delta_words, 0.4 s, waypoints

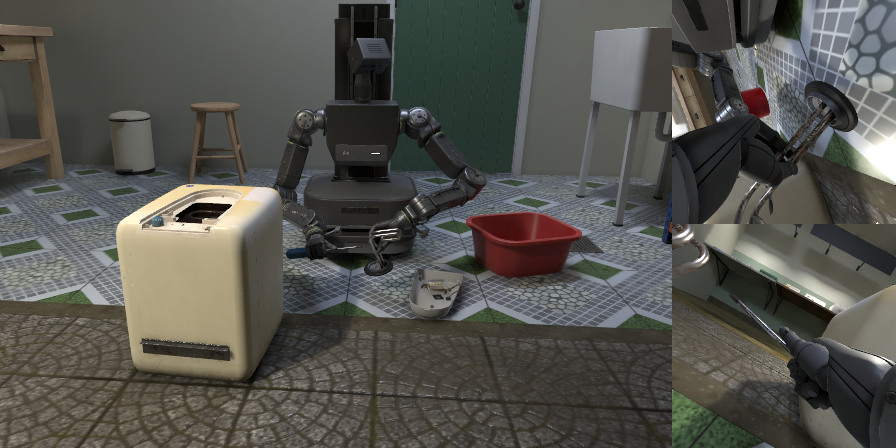R -29 643 1530, 23 77 -59, -9 -59 -80, 0, tips 54 82 66, 19 39 47, 5 26 51, -8 22 49, -23 31 59. L 130 613 1585, -47 57 -67, 73 -18 -66, 0, tips 13 -30 104, 18 -44 104, 4 -41 103, -10 -38 101, -23 -44 91. Base. Camera 779, 0 31 95, 100 0 0

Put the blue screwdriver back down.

R left 3 up 66 away 25 tipaway 1 ccw 9 tipleft 8t500499501i500502499m499502498r499502495l500501497 L left 7 down 20 away 1 tipaway 17 ccw 10 tipleft 7 close 1t502460476i498521488m501515490r500501500l502502499 B500500500
